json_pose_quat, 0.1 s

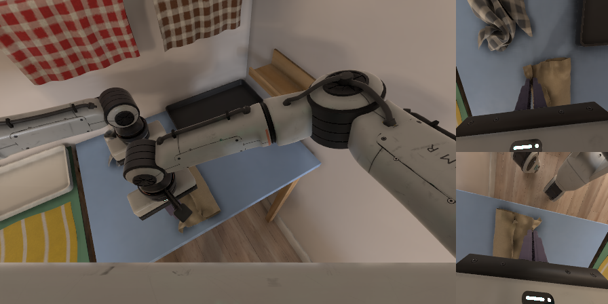R 310 135 35, 0 1 -100, -56 83 1, 2. L 444 221 34, 3 2 -100, 56 -83 0, 7. Base. Head 0 56. Camera 141 0 573, 56 0 -83, 0 -100 0
{"right": {"position": [0.310, 0.135, 0.035], "rotation": [0.000, -0.292, 0.956, 0.003], "gripper": 0.002}, "left": {"position": [0.444, 0.221, 0.034], "rotation": [0.008, -0.956, -0.294, -0.017], "gripper": 0.007}, "base": [0.000, 0.000, 0.000], "head": [0.000, 0.976]}

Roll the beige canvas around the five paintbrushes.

{"right": {"position": [0.311, 0.133, 0.037], "rotation": [-0.001, -0.288, 0.958, -0.001], "gripper": 0.000}, "left": {"position": [0.446, 0.219, 0.037], "rotation": [0.007, -0.957, -0.290, -0.017], "gripper": 0.006}}
